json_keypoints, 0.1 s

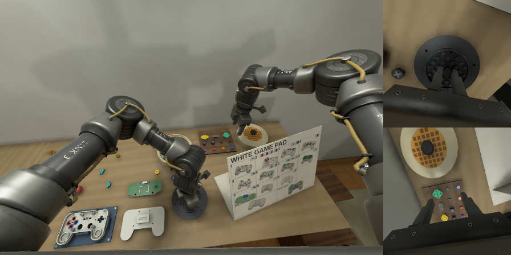R 636 -257 133, 0 0 -100, -99 -11 0, 64. L 334 -10 27, 0 0 -100, -93 -36 0, 21. Base. Camera 154 -29 700, 65 1 -76, -1 -100 -2
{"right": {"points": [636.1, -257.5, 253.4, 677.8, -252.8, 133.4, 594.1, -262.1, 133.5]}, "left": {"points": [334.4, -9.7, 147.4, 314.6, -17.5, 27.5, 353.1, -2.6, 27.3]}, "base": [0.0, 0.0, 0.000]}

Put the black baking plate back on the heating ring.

{"right": {"points": [636.0, -257.5, 253.2, 677.6, -252.9, 133.2, 593.9, -262.2, 133.3]}, "left": {"points": [332.9, -10.2, 147.0, 323.4, -13.4, 27.0, 342.4, -5.9, 27.0]}, "base": [0.3, -0.2, 0.000]}
